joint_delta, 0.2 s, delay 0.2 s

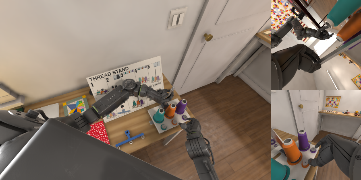R joints -13 21 -28 115 -20 -51 95, 428 -122 105, 38 48 -79, 79 -62 0, 26, tips 13 13 104, 13 65 105, 5 36 62, -8 34 56, -18 33 50. L joints 13 20 -27 87 -66 59 -3, 486 -1 228, 69 -72 5, 72 70 3, 7, tips 12 -29 104, 20 -48 106, 5 -49 105, -9 -36 47, -18 -35 43. Torso joints 882. Base. Head 23 56. Camera 118 28 740, 51 22 -83, 39 -92 0

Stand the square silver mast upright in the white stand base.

R499500500501499500500499t500500500i500500500m500500500r500500500l500500500 L563492485436513509586493t502485495i499507497m500508496r500500500l500500500 B500500500
